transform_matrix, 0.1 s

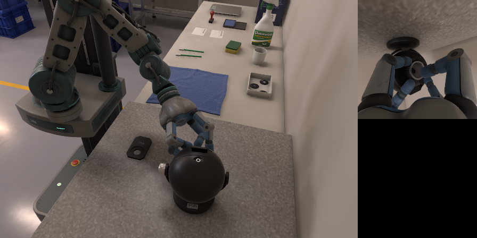R 255 582 92, 61 64 -46, -15 66 73, 45, tips 0 -32 158, 21 0 124, 0 32 158, -21 0 124. Camera 687 641 594, -72 -19 -66, -28 96 3
matrix: -0.776 -0.151 0.612 0.255 0.379 0.664 0.644 0.582 -0.504 0.732 -0.458 0.092; gripper: 0.045; thumb: 0.000 -0.032 0.158; index: 0.021 0.000 0.124; middle: 0.000 0.032 0.158; ring: -0.021 0.000 0.124

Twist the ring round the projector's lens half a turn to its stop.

matrix: -0.764 -0.155 0.626 0.255 0.296 0.778 0.554 0.583 -0.574 0.608 -0.549 0.093; gripper: 0.030; thumb: 0.000 -0.027 0.155; index: 0.021 0.000 0.125; middle: 0.000 0.028 0.155; ring: -0.021 0.000 0.125
